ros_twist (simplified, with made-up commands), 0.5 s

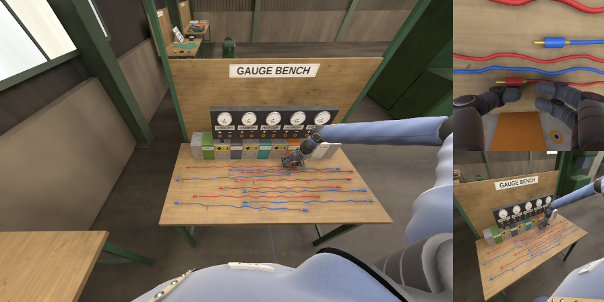R 735 -561 10, 22 6 -97, 14 99 9, 22, tips 0 -23 158, 15 21 160, -15 21 160. Base. Camera 136 -21 883, 67 -9 -74, -14 -99 -1

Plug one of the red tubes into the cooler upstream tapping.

twist: {linear: {x: -0.065, y: 0.009, z: -0.001}, angular: {x: 0.00, y: 0.00, z: 0.00}}
gripper: {position: 0.022}
thumb: {thumb_x: 0.000, thumb_y: 0.000, thumb_z: 0.000}
index: {index_x: 0.000, index_y: 0.000, index_z: 0.000}
middle: {middle_x: 0.000, middle_y: 0.000, middle_z: 0.000}
cmd_vel: {linear: {x: 0.000, y: 0.000}, angular: {z: 0.000}}
